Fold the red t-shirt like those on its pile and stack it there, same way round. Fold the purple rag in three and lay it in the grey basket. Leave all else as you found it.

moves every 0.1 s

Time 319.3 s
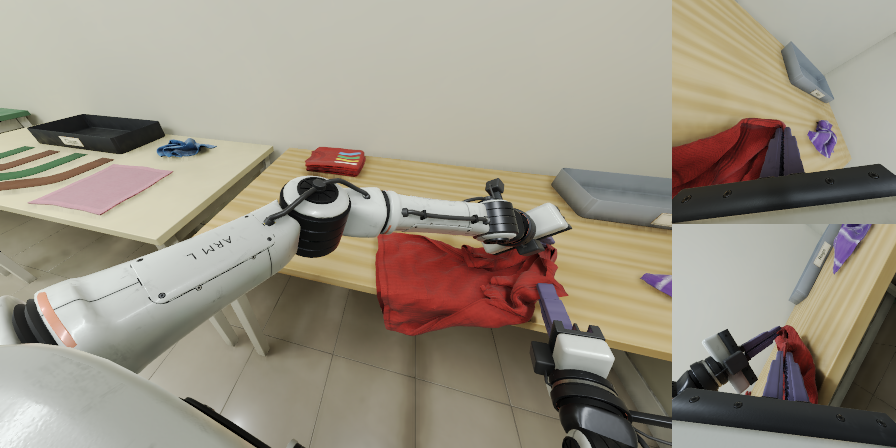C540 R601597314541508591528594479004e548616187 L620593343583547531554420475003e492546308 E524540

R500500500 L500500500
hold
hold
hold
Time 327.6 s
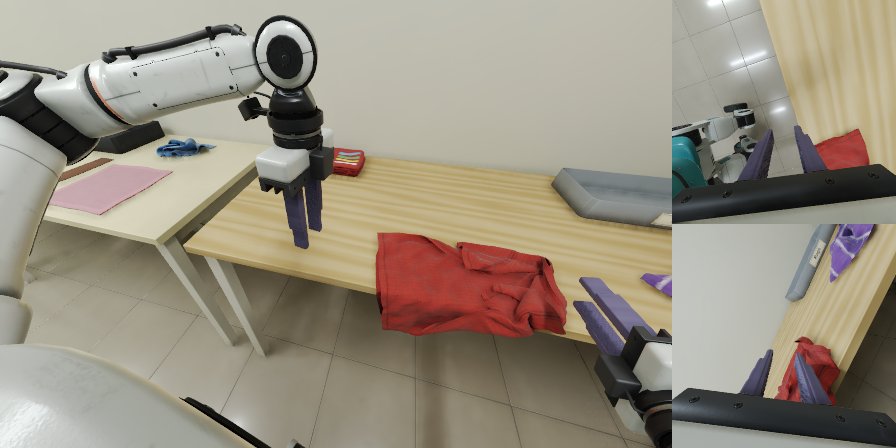C540 R605585306534519592522594472040e566614183 L487573326500600500542500591039e413521318 E524540

R486498517495492493500e511501516
R483498519494490492500e513500519
R481498521494489490500e515499522
R478497523493488488500e517498524
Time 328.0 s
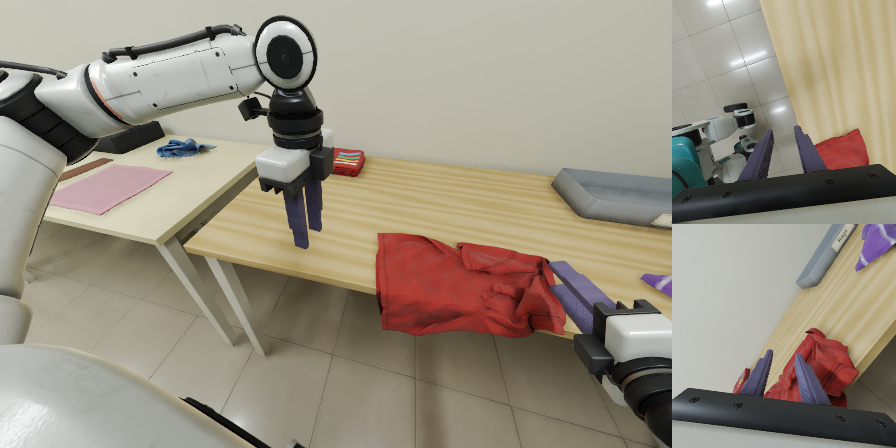C540 R598585314524523594538587469040e571614191 L487573326500600500542499591039e413521318 E524540

R475496523493486486500e519496527
R472495523492484484500e520494529
R471496522491482482500e521492532
R471495520491481480500e522488533
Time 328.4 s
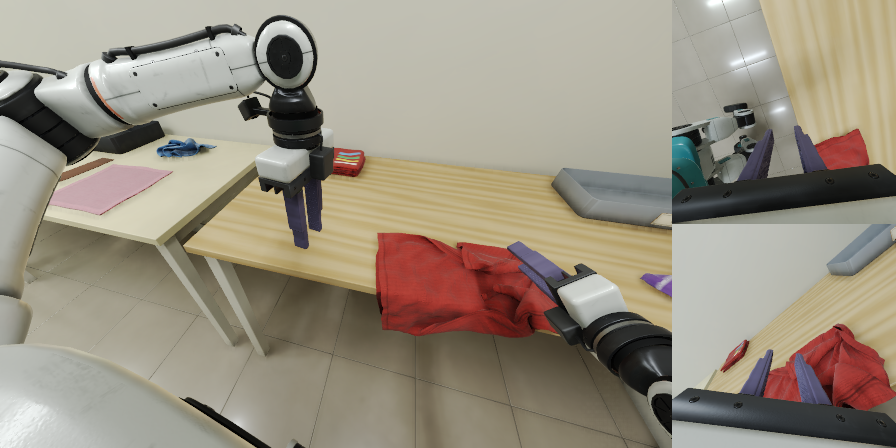C540 R586583324508531595564571471040e580612204 L487573326500600500542500591039e413521318 E524540

R470496518491480478500e523485533
R471496515491479475500e524482534
R473496512491477473500e524479534
R475496509491476472500e524474534
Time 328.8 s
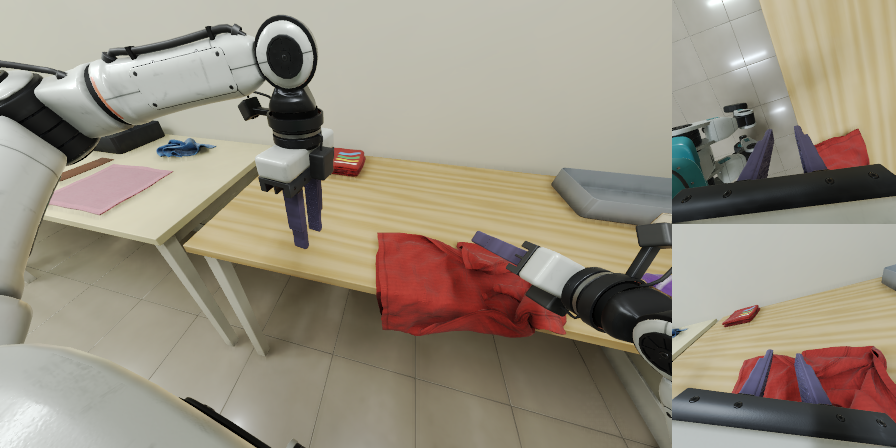C540 R574581331495542590589543485040e590604219 L487573326500600500542500591039e413521318 E524540

R477496505491476471500e524470533
R479496501491475470500e523467532
R481497498491474471500e522464529
R482497496491474473500e522461526
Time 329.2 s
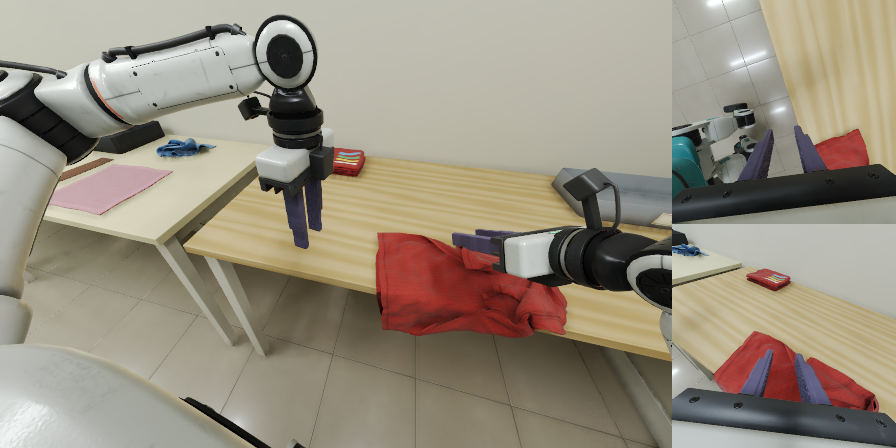C540 R565579332485559579598499519040e600590233 L487573326500600500542500591039e413521318 E524540

R484499493491475475500e521458523
R486501490490476478500e519456519
R490503487489478480500e519454514
R495504484489481482500e517454510
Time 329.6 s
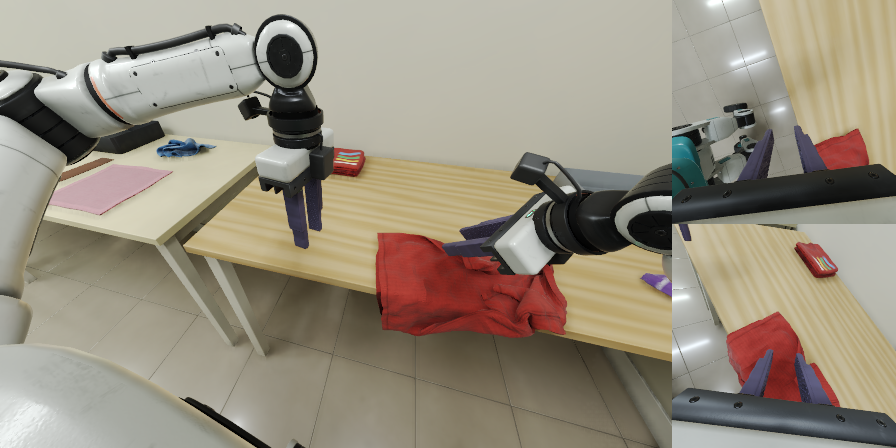C540 R558580328484578561575470559040e609571241 L487573326500600500542499591039e413521318 E524540

R502505482488483484500e515455506
R509505481487485485500e513453504
R515503480487488487500e512456499
R520500479487491489500e510457496
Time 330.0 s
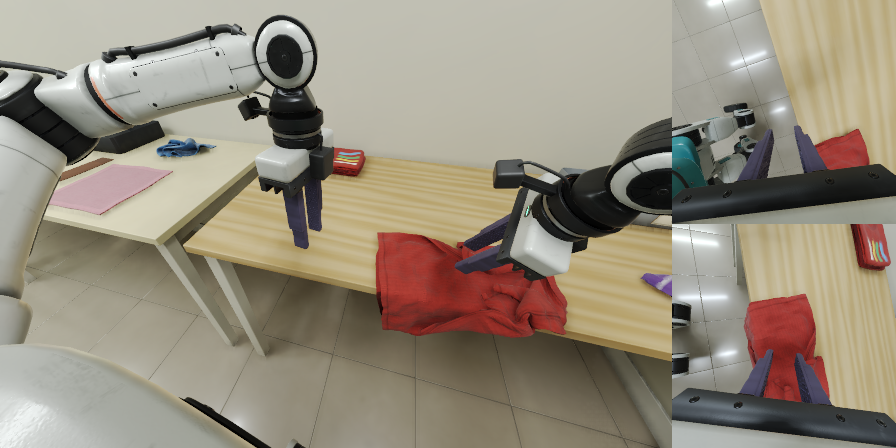C540 R561582320492591542552468579040e615551243 L487573326500600500542500591039e413521318 E524540

R524498479487492490500e509458493
R526496479488494491500e507460491 Le501500500
R526493479489496493500e505461489
R526490479489498495500e504467488
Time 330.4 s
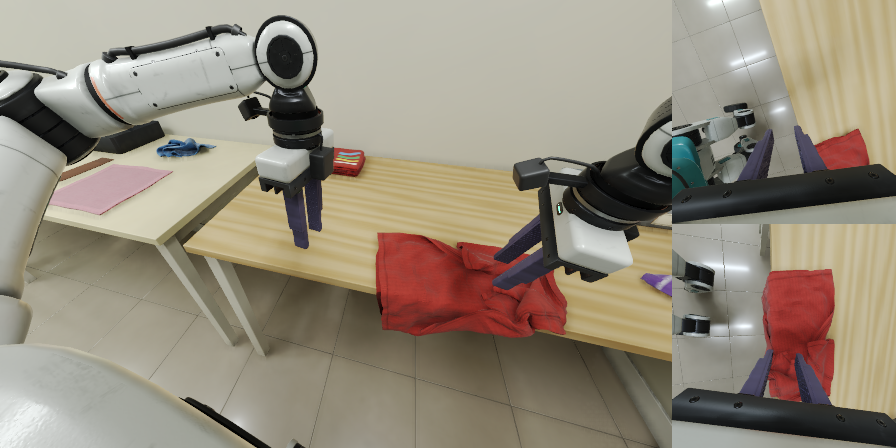C540 R572580310502597524540477589040e618533239 L487573326500600500542500591039e413521318 E524540

R525488479490499497500e503469486
R523488479491500498500e502471485
R520487481492500499500e501474486
R518487483493500500500e500477487
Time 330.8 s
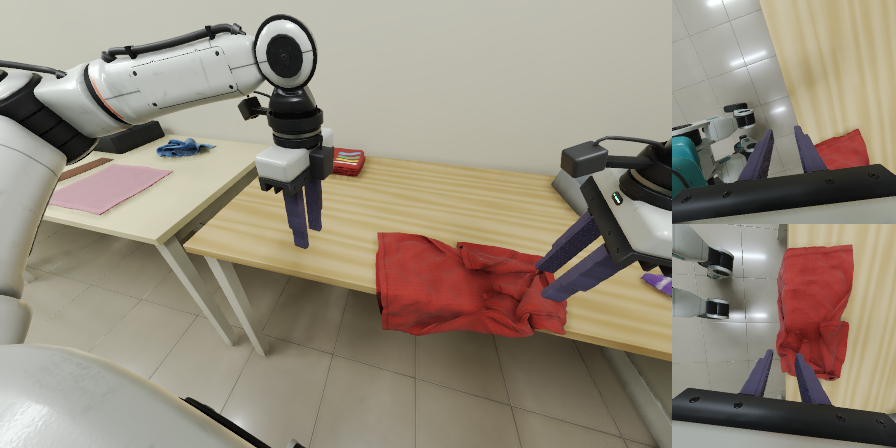C540 R582574301504599511539489592040e619520232 L487573326500600500542500591039e413521318 E524540

R516488484494501501500e500480486
R514489485495502501500e500483486
R512489487496502501500e499485489
R509490489497501501500e500488489
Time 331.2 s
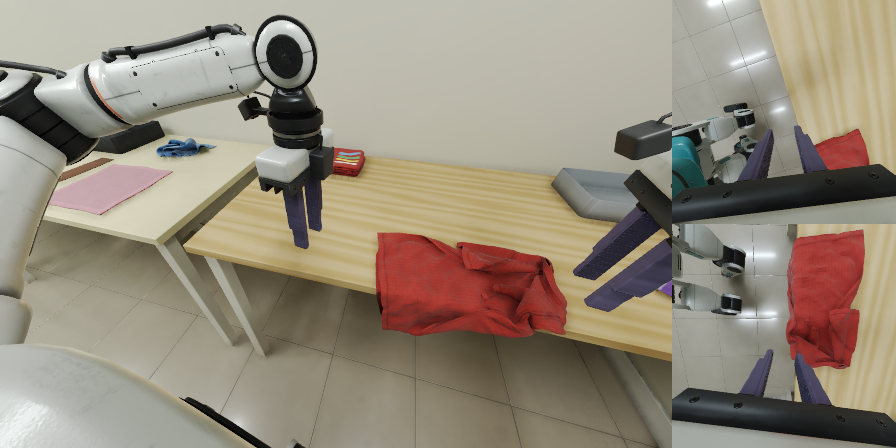C540 R588569295503600503541496591040e619512226 L487573326500600500542500591039e413521318 E524540

R507491491498501502500e500491491
R506493493498501502500e500493492
R505495495e499494495
R503497496e499496497
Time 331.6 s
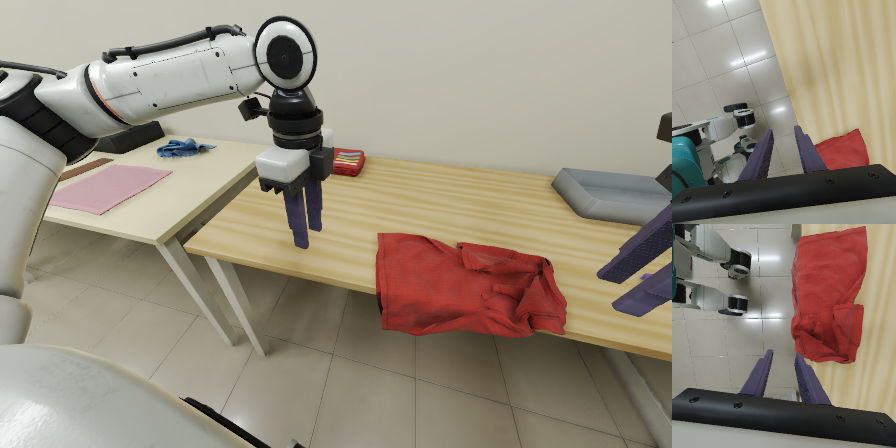C540 R591566291500600501542499591040e619509222 L487573326500600500542500591039e413521318 E524540

R501498498499500500500
hold
hold
hold
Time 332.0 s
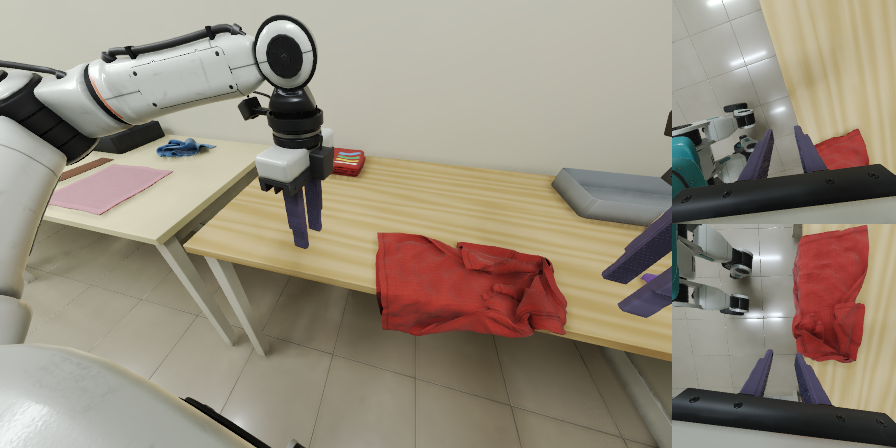C540 R591565291500600500542500591040e619509222 L487573326500600500542500591039e413521318 E524540

B500500498
B502500492
B505500481
B509500470
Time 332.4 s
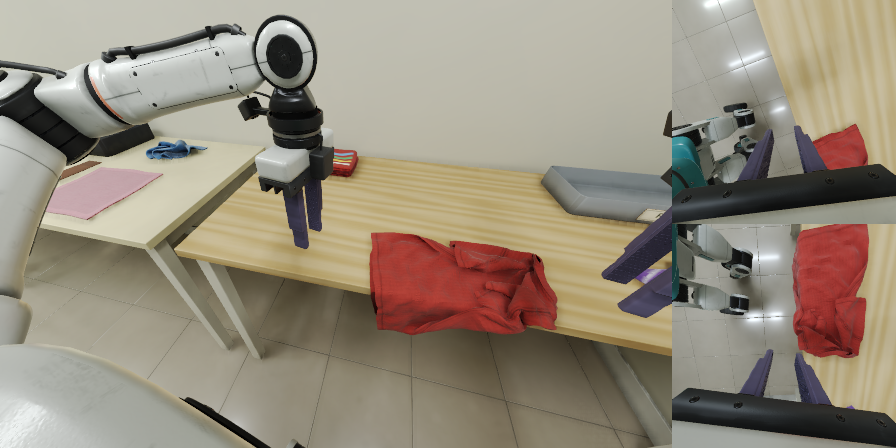C540 R591565291500600500542500591040e619509223 L487573326500600500542499591039e412521317 E524540

R501501500 B512500461
L501500500 B514499452
R501500499 B516499444
R501500499500501501500 L501500500 B518499437
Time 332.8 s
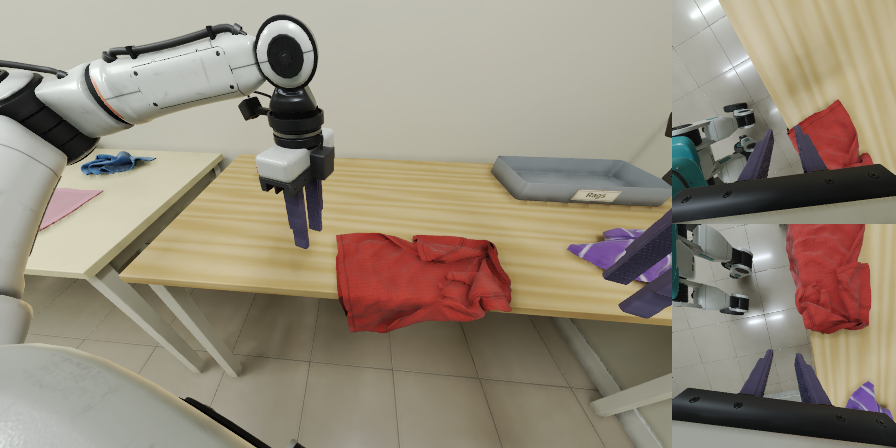C540 R592565291500600500542500591040e619509224 L487573326500600500542500591039e411521315 E524540

L501500501500501500500 B520499431
R500500500500500500500 B521498426
B522498423
B522498422
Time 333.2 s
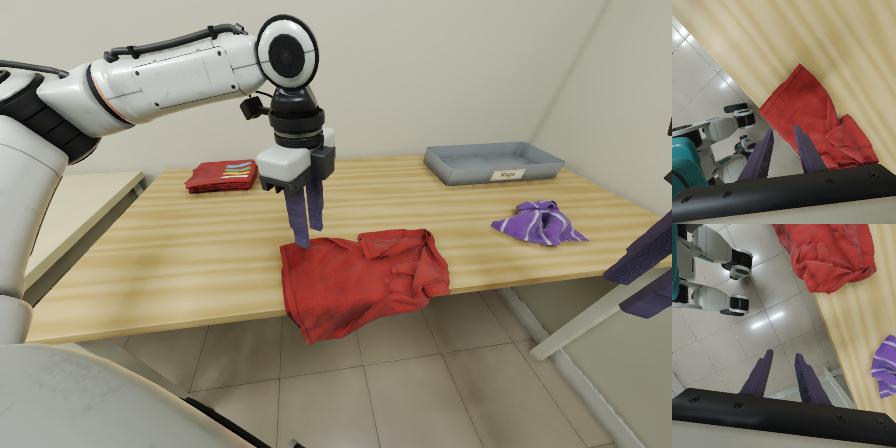C540 R592565291500600500542500591040e619509224 L487573326500600500543500590039e410521315 E524540

B522499422
B522499423
B521498426
B520498430
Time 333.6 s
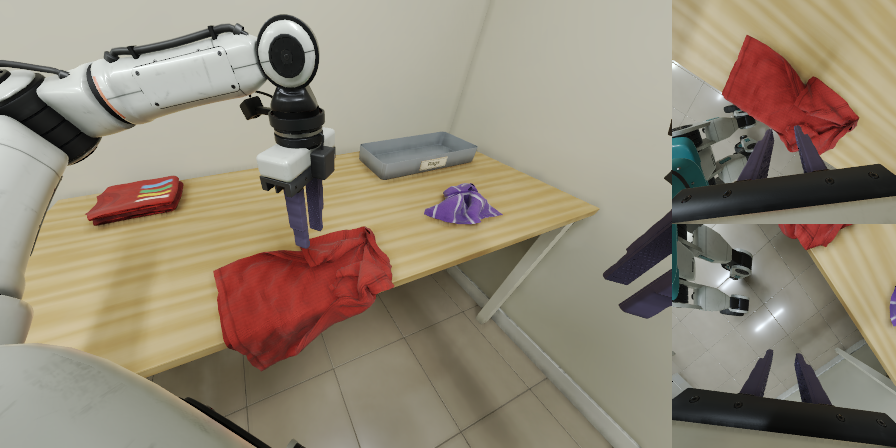C540 R591565291500600500542500591040e619509224 L487573326500600500543500590039e411521315 E524540

B518499435
B516499442
B514499450
B512500459
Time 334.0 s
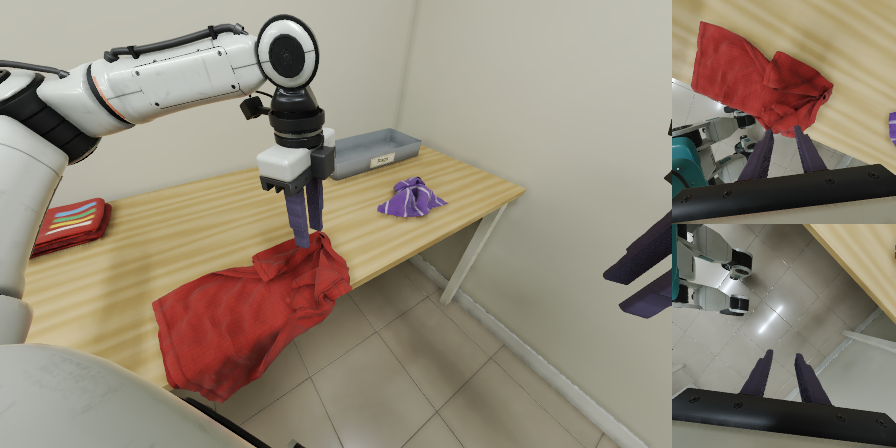C540 R591565291500600500542500591040e619509223 L487573326500600500543500590039e412521316 E524540

L499500499 B510500468
B507500478
R499500500 L499500500500499500500 B503500488
R499500501 B501500499
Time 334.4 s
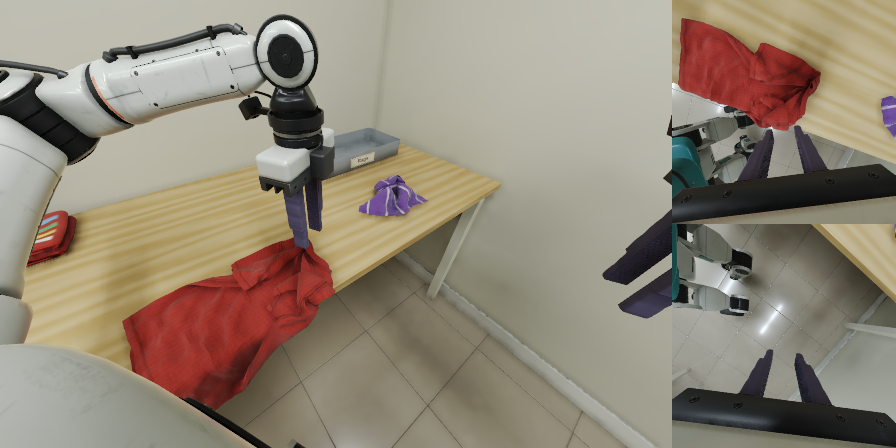C540 R591565291500600500542500591040e619509222 L487573326500600500542500591039e413521318 E524540

B502500509
B504500518
B506500527
L499500500 B509500536
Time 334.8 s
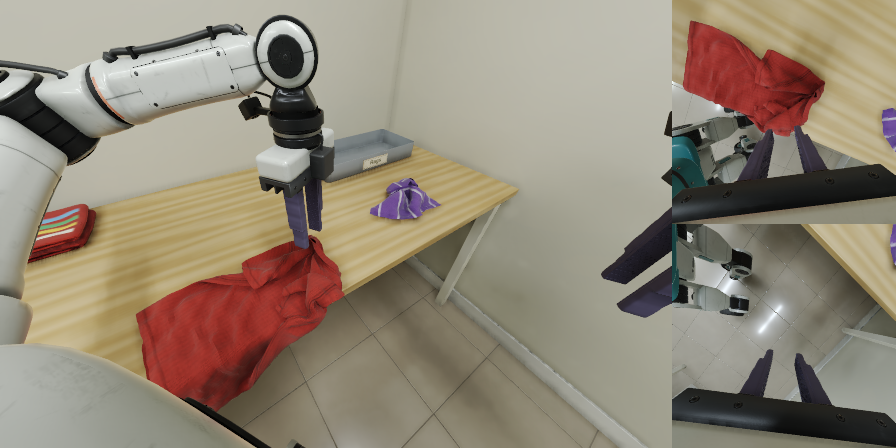C540 R591565291500600500542500591040e619509220 L487573326500600500542500591039e415521319 E524540

R499500501 B511501544
B512501552
L499500500 B514501559
B516501565
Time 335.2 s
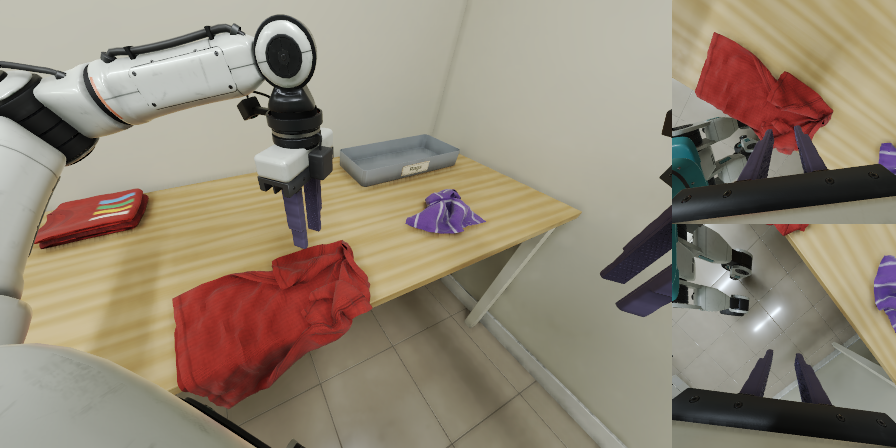C540 R591565291500600500542500591040e619509219 L486573326500600500542500591039e416521319 E524540

B517501569
R499500501 B517501573
B518501577
B519501579
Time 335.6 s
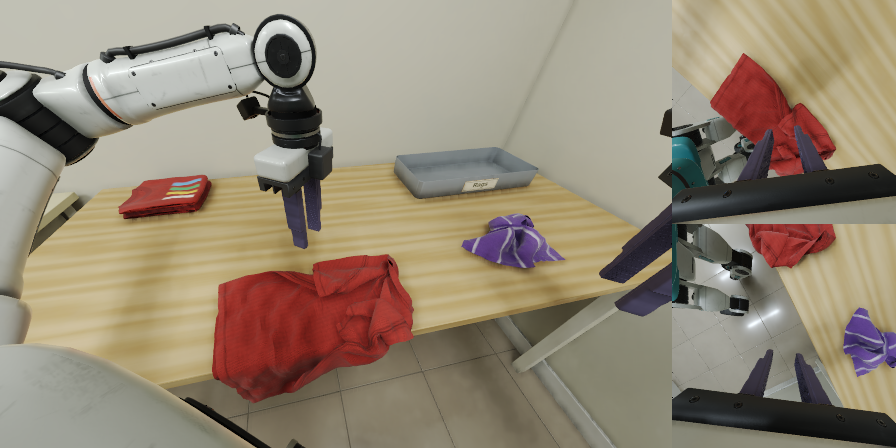C540 R591565291500600500542500591040e619509218 L486573326500600500542500591039e416521320 E524540

B519501580
B519502580
L499500500 B518502579
B518501576
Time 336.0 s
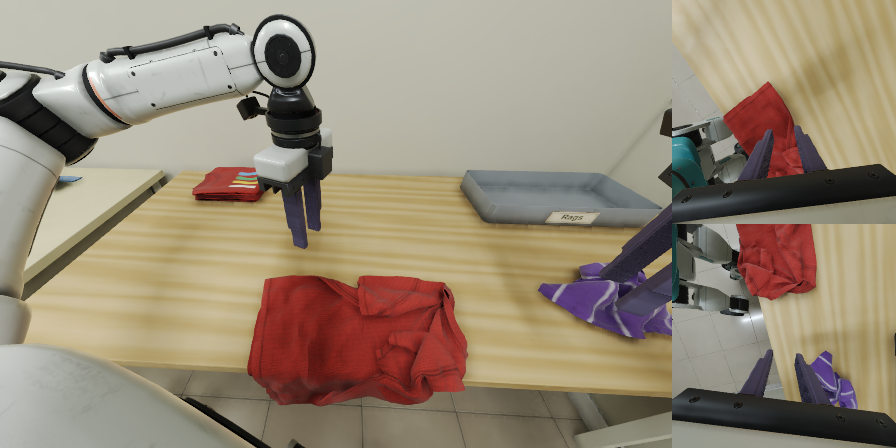C540 R591565291500600500542501591040e619509223 L486573326500600500542500591039e413521318 E524540

B517501573
B516501569
B515501563
B514501557
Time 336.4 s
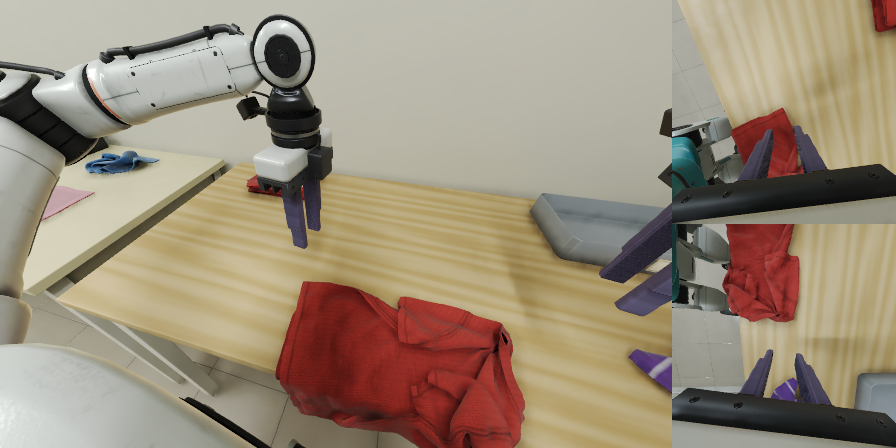C540 R591565291500600499542500591040e619509219 L486573326500600500542500591039e415521319 E524540

R501500499 B512501550
L501500500 B510500542
B508500533
B506500525
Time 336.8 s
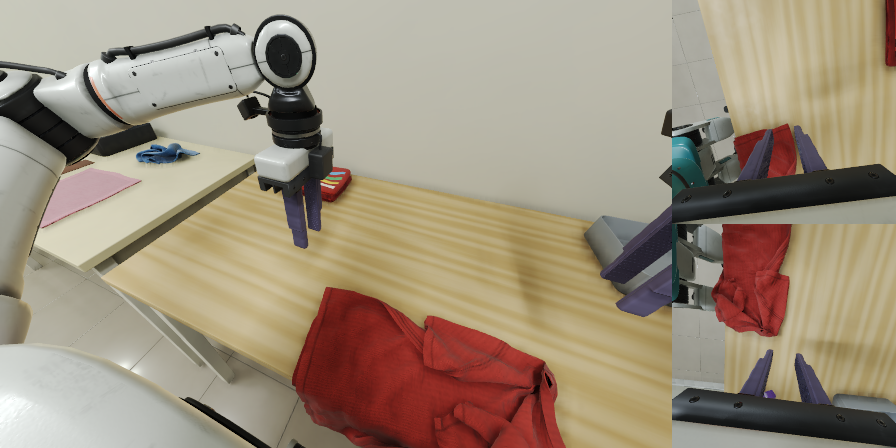C540 R591565291500600500542500591040e619509221 L487573326500600500542500591039e414521318 E524540

B503500516
R501500499 L501500500
hold
hold
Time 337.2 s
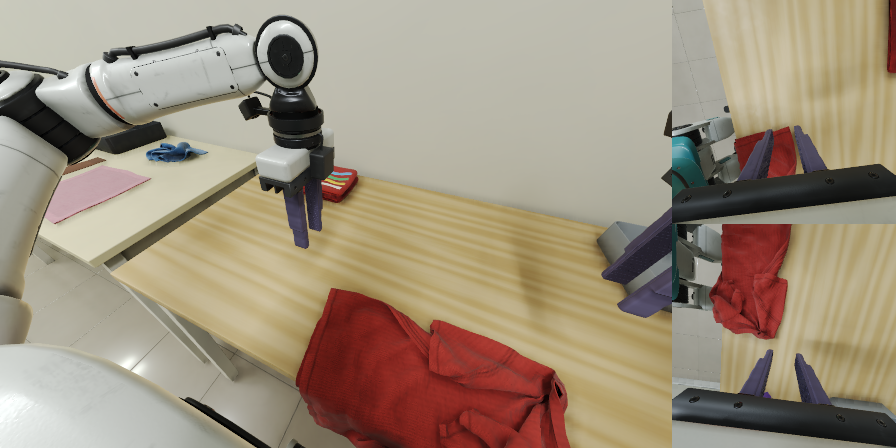C540 R591565291500600500542500591040e619509222 L487573326500600500542500591039e413521318 E524540

hold
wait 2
E499501
E484508
E455521
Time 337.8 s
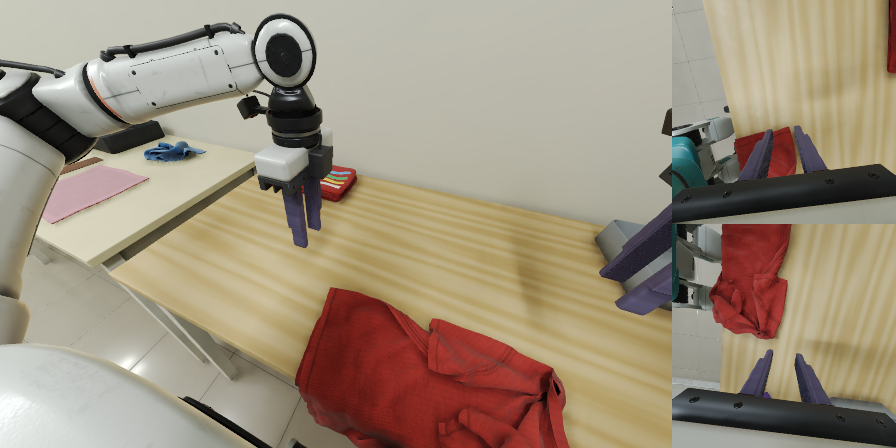C541 R590565292500600500541500591040e619509224 L485573326500600500541500591039e412521317 E523541

E423535
E403545
E402545
E422536
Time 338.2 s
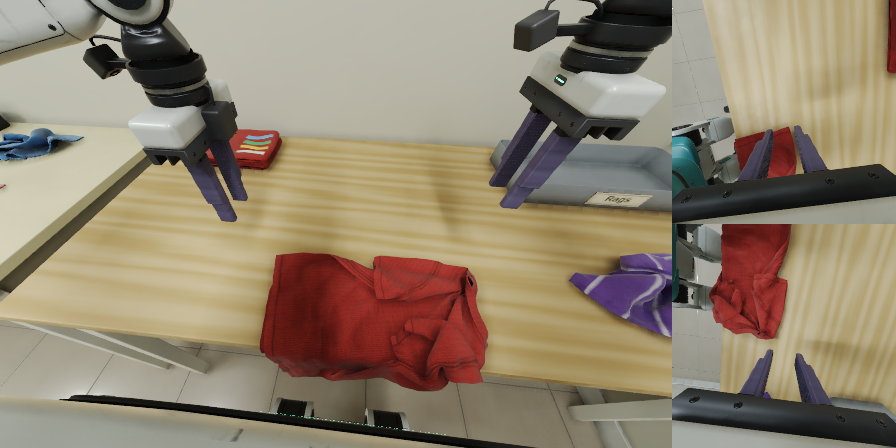C550 R562562323500600500506500600040e613505269 L452569317500600500505500600039e386517282 E502550

hold
hold
hold
hold
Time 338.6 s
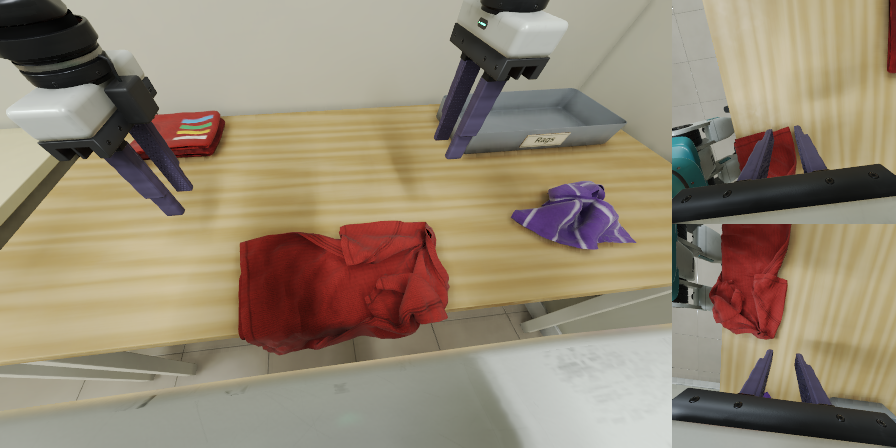C555 R546560332500600500490500599040e605504287 L438568309500600500490500599039e380516265 E493554

hold
hold
hold
R495505498500494500500 L502504500
R489510496500487500500 L504508500
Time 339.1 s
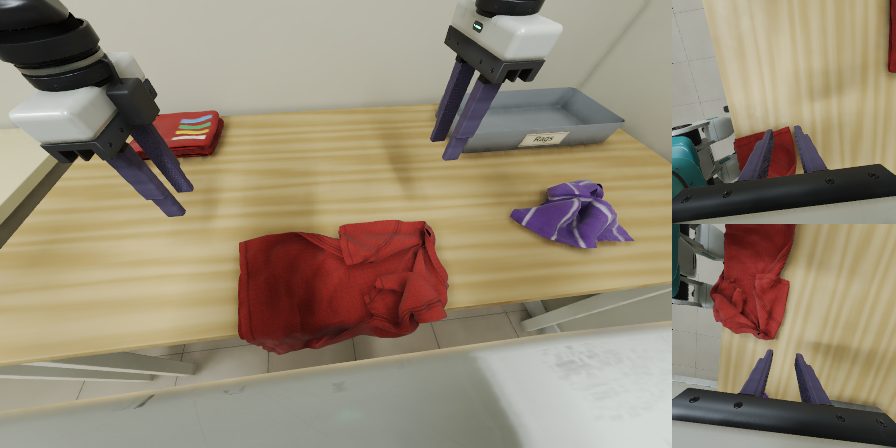C555 R545562332500600500483500599040e605504288 L439569309500600500489500599039e380516265 E493554

R487512496500485500500 L505510500500499500500
R487511496500485500500 L505510500
R488511496500485500500 L505510500
R488511496500486500500 L505510500500499500500
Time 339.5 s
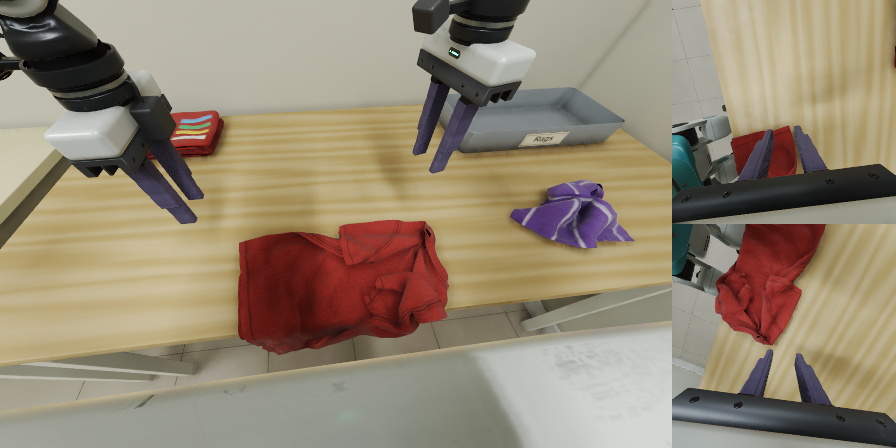C555 R539567330501600500461500592040e603506291 L441574309500600500488500599039e380517266 E493554

R487511496500486501500 L505509500
R487511496500485501500e494501505 L505509500
R488511496500485500500 L505510500
R488511496500486500500 L505510500500499500500
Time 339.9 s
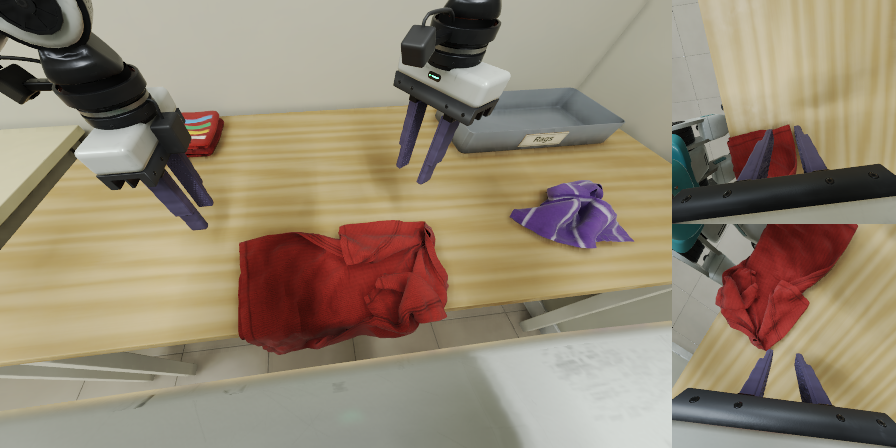C555 R533572328500600500442500581040e600507293 L443578309500600500487500599039e381519268 E493554

R488512496500486500500 L505509501
R488511496500486500500 L504509501
R487511496500485500500 L504510500500499500500
R487511496500485501500 L505510500
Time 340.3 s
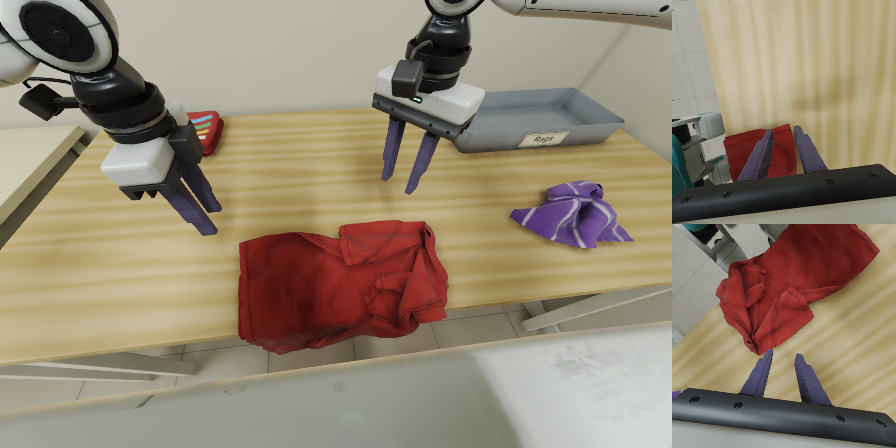C555 R528577327500600500425500566040e597510296 L445582309500600500486500599039e382521269 E493554

R488511496500486501500 L505509500
R488511496500486500500 L505509500
R487511496500485500500e491502505 L505510500500499499500
R488512496500485500500e491502505 L505510500
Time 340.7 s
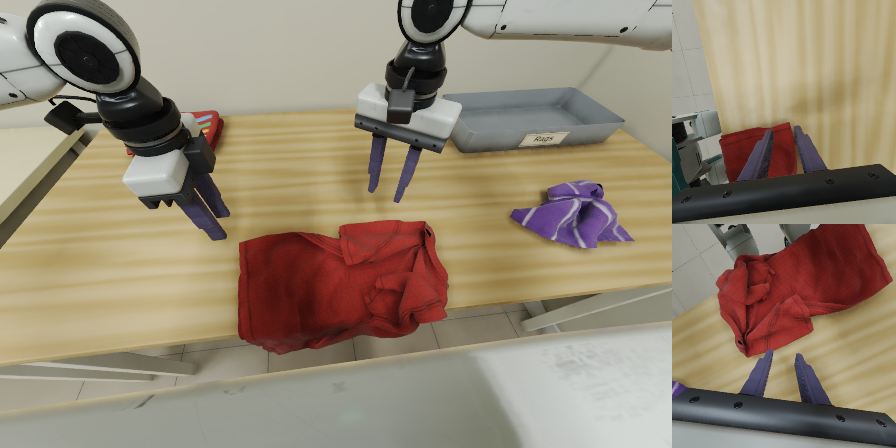C555 R522582325500600500412500548040e593511299 L447586309500600500485500599039e383522271 E493554

R488511495500486500500 L505509500500499500500
R487511496500486500500 L505509500
R487511496500485500500 L504510500
R488511496500485501497 L504510500500499500500
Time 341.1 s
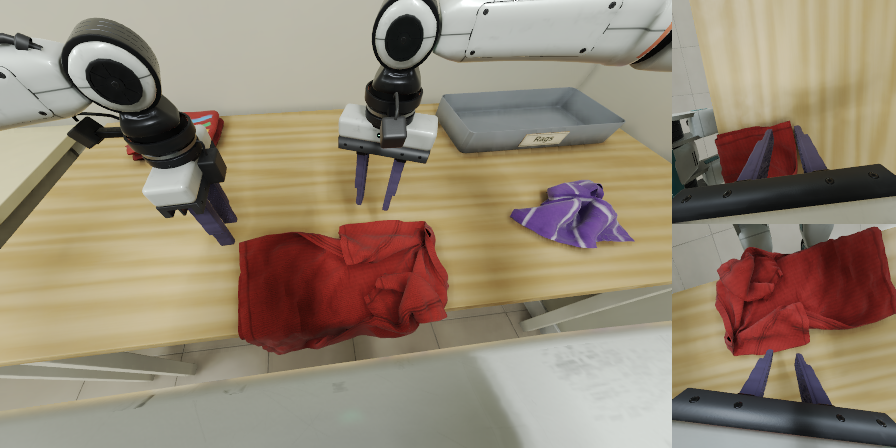C555 R517586323501600500404501530040e589514302 L449590309500600500484500599039e384524272 E493554

R488511496500486501500 L505509500e503500503
R488511496500486500497 L505509500500499500497
R488511496500486500497 L505509500
R488511496500486500500e491502504 L505510500
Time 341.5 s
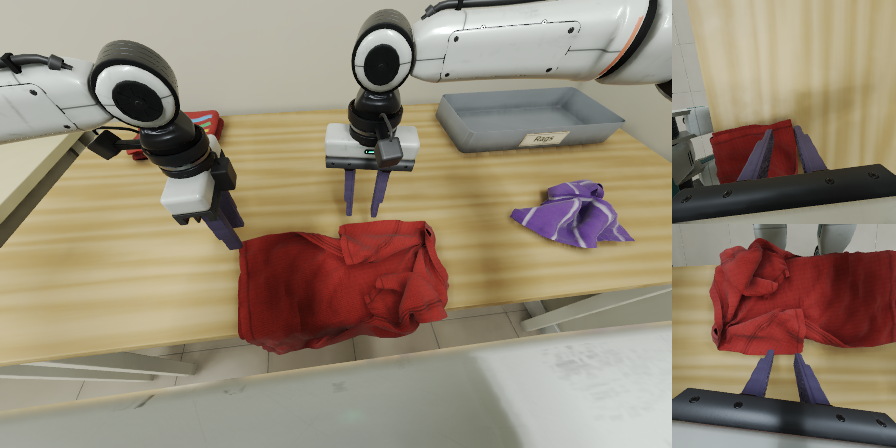C555 R512592321500600500400500505037e585516304 L452595309500600500483500598039e385525274 E493554

R488511496500485500500 L505510500
R488510496500486500500 L504509500500499500500
R492507497500492501500
L501501500
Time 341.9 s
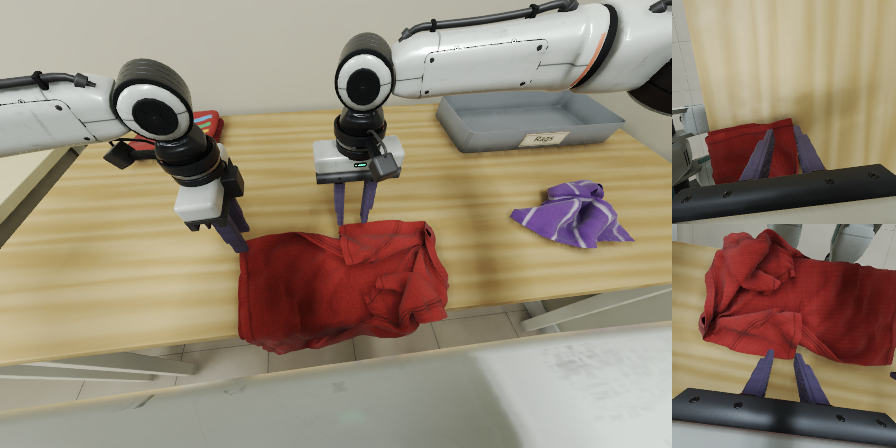C555 R507595320500600500401500489037e581518306 L453598309500600500482500598036e386526275 E493554

hold
hold
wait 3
L500500501
R501500500
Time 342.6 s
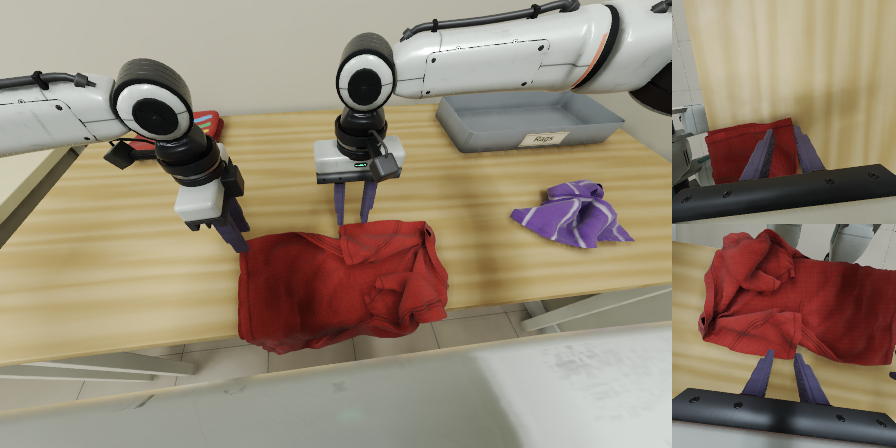C555 R507595320500600500401500489037e581518306 L453598309500600500482500598036e386526275 E493554

hold
L500499500
hold
hold
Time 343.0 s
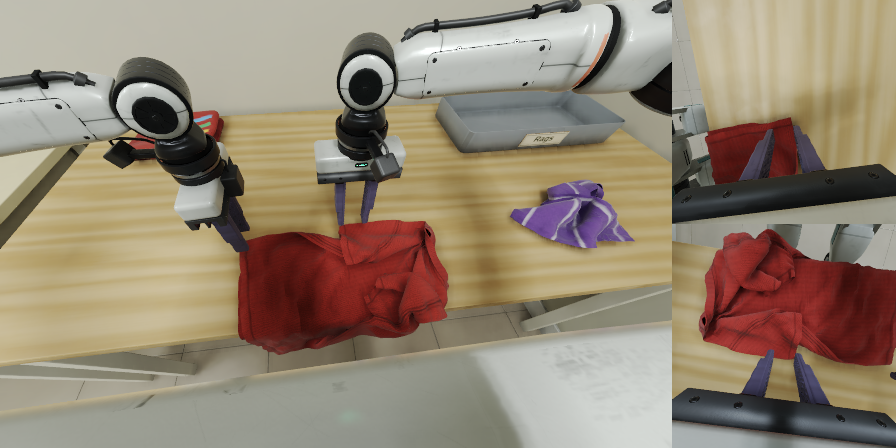C555 R508595320500600500401500489037e581518306 L453597309500600500482500598036e386526275 E493554

R500509501 L499507499
R500518501 L499514498
R500520501 L500516497
R501517501 L500513497
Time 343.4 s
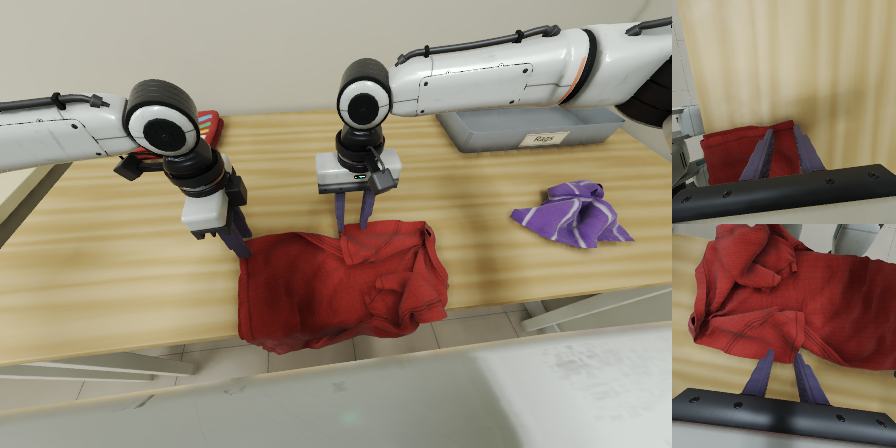C555 R508602320500600500401500489037e581521306 L453603308500600500482500598036e386528275 E493554

R501514501 L500511498
R500511500 L500509499
R500508500 L500507500
R500506500 L500506500
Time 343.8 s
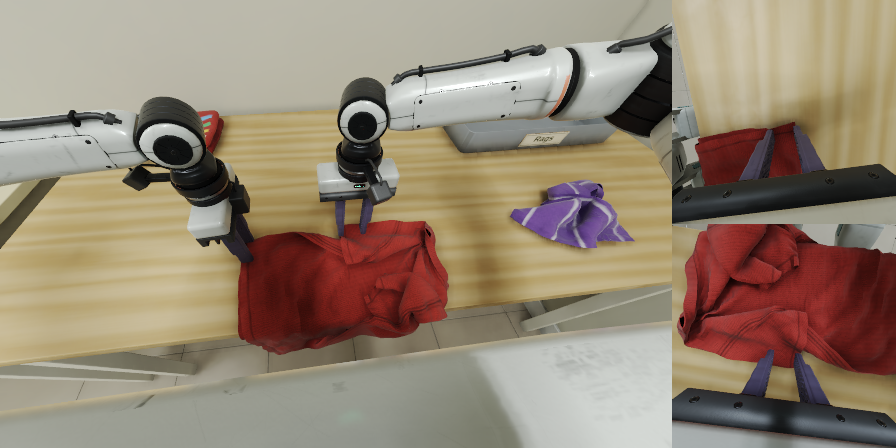C555 R508607320500600500401500489037e581524307 L453607308500600500482500598036e386530275 E493554

R500504500 L500504500
R500503500 L500503500
R500503500500500500495 L500503500500500500495
hold
hold
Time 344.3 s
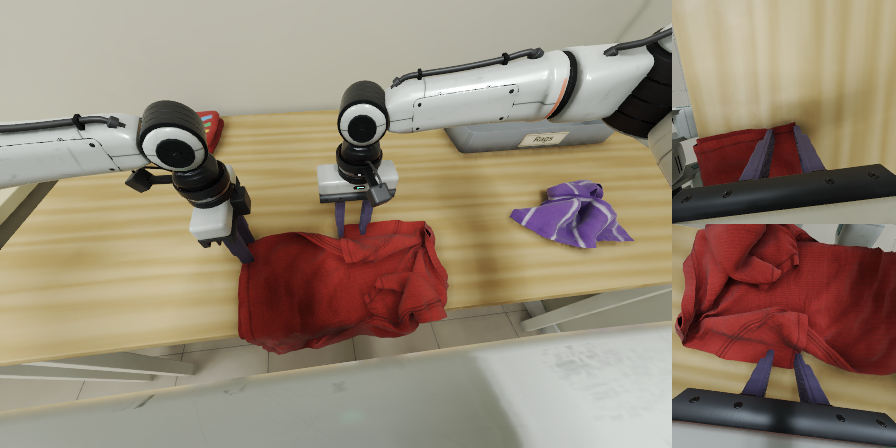C555 R508607321500600500401500489037e580525307 L453607308500600500482500598036e386531276 E493554

hold
hold
hold
R500503500500500500495 L499502501500500500495
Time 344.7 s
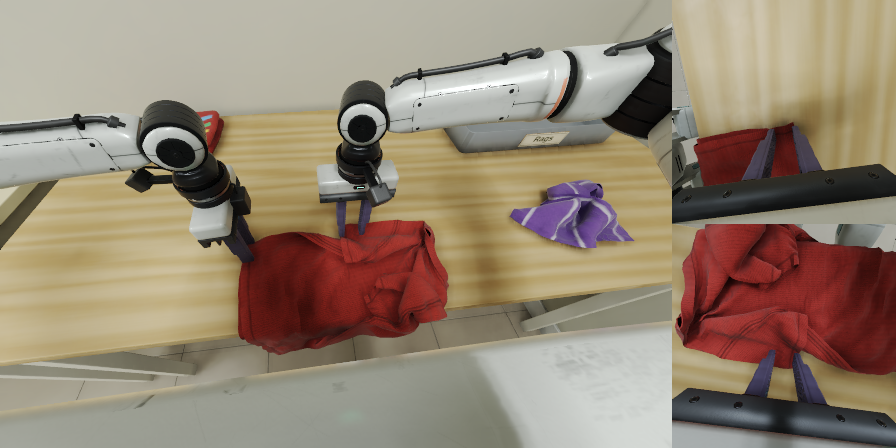C555 R508607321500600500401500489032e580525307 L453607308500600500482500598031e386531276 E493554

hold
hold
R501503500500500499494 L500502500501500500495
hold
